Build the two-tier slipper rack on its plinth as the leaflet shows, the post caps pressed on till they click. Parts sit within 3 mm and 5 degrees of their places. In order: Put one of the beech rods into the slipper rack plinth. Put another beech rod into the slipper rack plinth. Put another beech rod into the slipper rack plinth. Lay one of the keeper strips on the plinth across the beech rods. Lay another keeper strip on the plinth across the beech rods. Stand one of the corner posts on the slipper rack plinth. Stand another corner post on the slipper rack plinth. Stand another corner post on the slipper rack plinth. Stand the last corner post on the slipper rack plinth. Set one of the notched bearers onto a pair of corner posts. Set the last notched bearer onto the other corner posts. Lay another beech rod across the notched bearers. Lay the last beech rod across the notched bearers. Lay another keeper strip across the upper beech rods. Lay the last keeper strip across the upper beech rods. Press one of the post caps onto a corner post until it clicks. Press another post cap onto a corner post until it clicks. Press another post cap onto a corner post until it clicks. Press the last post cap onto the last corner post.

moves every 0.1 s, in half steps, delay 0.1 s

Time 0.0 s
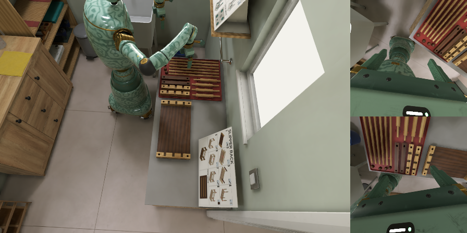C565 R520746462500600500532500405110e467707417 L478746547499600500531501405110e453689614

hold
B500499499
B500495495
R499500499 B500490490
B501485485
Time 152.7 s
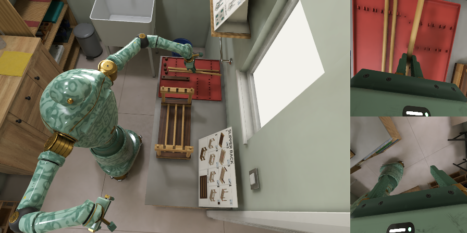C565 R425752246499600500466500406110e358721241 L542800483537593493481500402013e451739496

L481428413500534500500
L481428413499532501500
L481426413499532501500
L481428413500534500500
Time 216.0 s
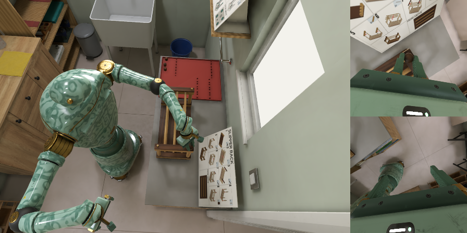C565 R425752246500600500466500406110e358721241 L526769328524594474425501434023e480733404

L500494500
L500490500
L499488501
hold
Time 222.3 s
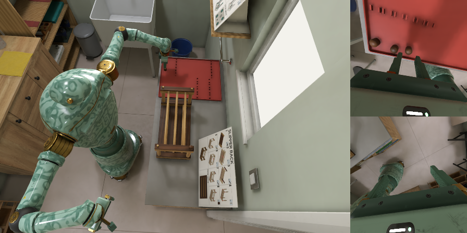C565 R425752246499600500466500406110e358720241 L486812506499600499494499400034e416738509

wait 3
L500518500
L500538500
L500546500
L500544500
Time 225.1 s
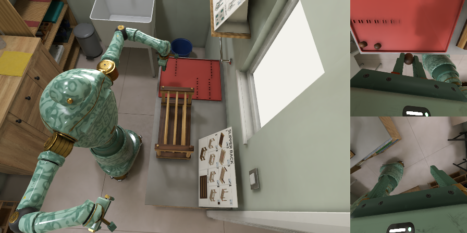C565 R425752246499600500466500406110e358720241 L485793481500600500469500405023e418736509

L495432404500528503500
L494432405500528503500
L495432407499528501500
L495432407499528501500
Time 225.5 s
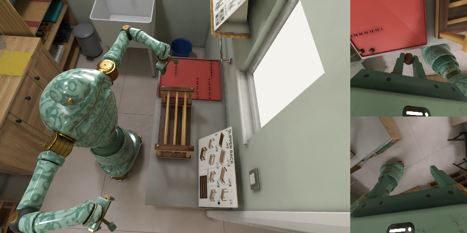C565 R425752246499600500466500406110e358720241 L484778462499600500450500413023e428734507

L494434405500528500500
L495436404500530500500
L494444400499530501500
L494454394499532501500
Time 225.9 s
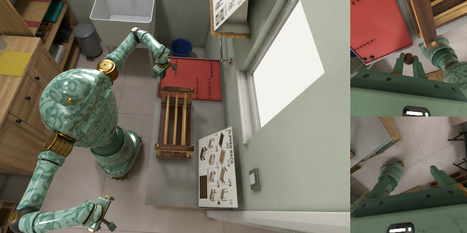C565 R425752246499600500466500406110e358720241 L484766445499600501435500424023e444732500

L495470390499534501500
L494484386499534501500e581478425
L494494383499534501500e572470419
L494498383499536499500
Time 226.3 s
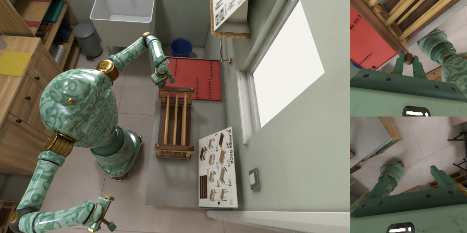C565 R425752246499600500466500406110e358720241 L483759419498600501417499444023e462728486

L492498384499536499500
L494500386497534500500
L494500386497534500500
L494500386499534499500
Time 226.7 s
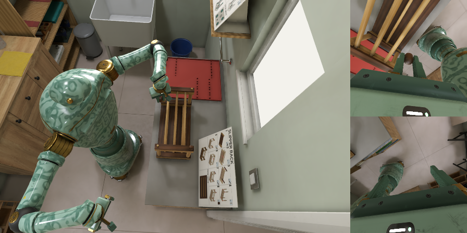C565 R425752246499600500466500406110e358720241 L482759397499600502407499464023e476724465

L494500386499534499500e533508385
L494500386499534501500
L494500386499532501500
L494500386499530499500
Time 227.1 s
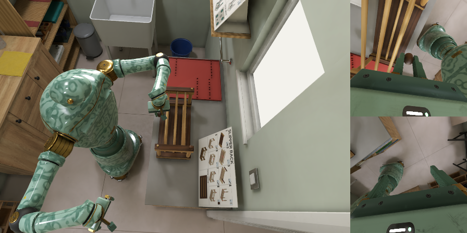C565 R425752246499600500466500406110e358721241 L482759373499600502401499488023e483724441

L495500387497522497500e495512387
L495500387497514500500e487514387
L495502390e478510393
L494506397e471508400
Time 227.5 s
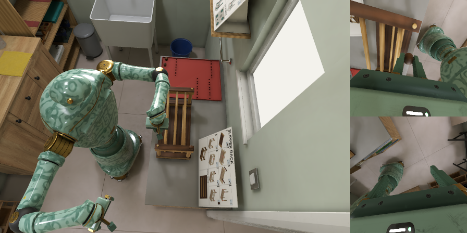C565 R425752246499600500466500406110e358721241 L481759346499600502400499506023e483725416

L496518424
L498530451
L501532476
L503526491
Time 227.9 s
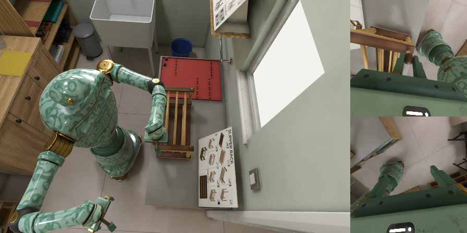C565 R425752246499600500466500406110e358720241 L480763331499600502400499506023e478727400

L500514500
hold
hold
hold
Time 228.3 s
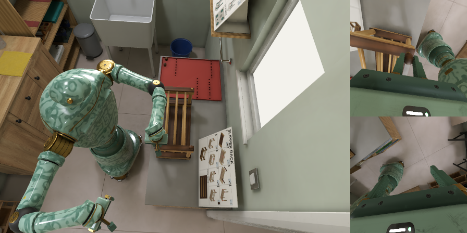C565 R425752246499600500466500406110e358720241 L480765330500600501400499506023e478730399

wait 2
L501502501
L501506501
L501510501
L500514500
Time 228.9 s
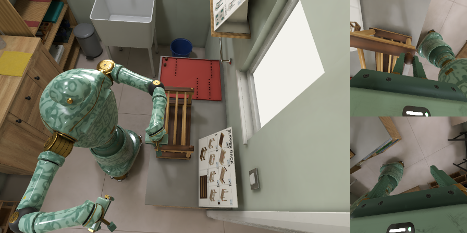C565 R425752246499600500466500406110e358720241 L480766330499600501400499506023e478731399

L500518500
L499522501
L499522501
L500518500
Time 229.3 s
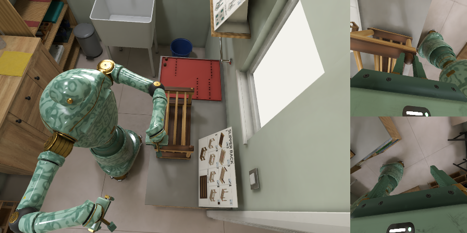C565 R425752246499600500466500406110e358720241 L480770330500600501400500506023e478734399

L500522500
L501522501
L501522501
hold
